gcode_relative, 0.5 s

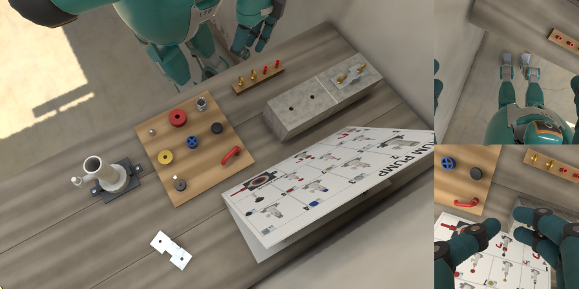R 428 -240 1143, 0 0 -100, 0 100 0, 12, tips 0 -15 143, 12 14 145, -12 14 145. L 424 117 1176, 0 0 -100, 0 -100 0, 126, tips 0 75 145, 12 -74 147, -12 -74 147. Camera 602 -567 1568, -23 28 -93, 80 61 -1

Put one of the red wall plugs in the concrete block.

T1 G91 G1 X-5.4 Y45.2 Z-29.6 A0.0 B0.0 C16.4 S24.0
T2 G91 G1 X0.2 Y1.0 Z0.0 A0.0 B0.0 C0.1 S126.1
